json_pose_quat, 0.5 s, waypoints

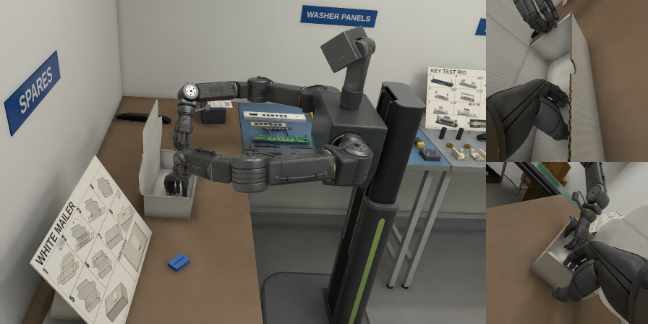R 567 -183 890, 1 11 -99, 2 99 11, 44, tips 12 11 105, 18 68 105, 3 68 103, -11 68 102, -23 70 92. L 566 25 818, -5 9 -100, -49 87 10, 45, tips 13 -11 104, 17 -68 105, 3 -69 105, -11 -68 102, -23 -71 91. Base. Camera 437 1279 1709, -5 -86 -51, -100 1 8
{"right": {"position": [0.567, -0.183, 0.890], "rotation": [0.007, 0.009, 0.998, 0.056], "gripper": 0.044, "thumb": [0.012, 0.011, 0.105], "index": [0.018, 0.068, 0.105], "middle": [0.003, 0.068, 0.103], "ring": [-0.011, 0.068, 0.102], "little": [-0.023, 0.070, 0.092]}, "left": {"position": [0.566, 0.025, 0.818], "rotation": [0.013, 0.254, -0.966, -0.048], "gripper": 0.045, "thumb": [0.013, -0.011, 0.104], "index": [0.017, -0.068, 0.105], "middle": [0.003, -0.069, 0.105], "ring": [-0.011, -0.068, 0.102], "little": [-0.023, -0.071, 0.091]}, "base": [0.000, 0.000, 0.000]}

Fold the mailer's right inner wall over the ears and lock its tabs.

{"right": {"position": [0.572, -0.192, 0.925], "rotation": [-0.004, 0.083, 0.996, 0.043], "gripper": 0.045, "thumb": [0.012, 0.011, 0.104], "index": [0.018, 0.068, 0.106], "middle": [0.004, 0.070, 0.108], "ring": [-0.011, 0.069, 0.102], "little": [-0.023, 0.070, 0.091]}, "left": {"position": [0.567, 0.027, 0.809], "rotation": [0.016, 0.253, -0.965, -0.060], "gripper": 0.041, "thumb": [0.013, -0.011, 0.105], "index": [0.018, -0.060, 0.105], "middle": [0.003, -0.068, 0.105]}}
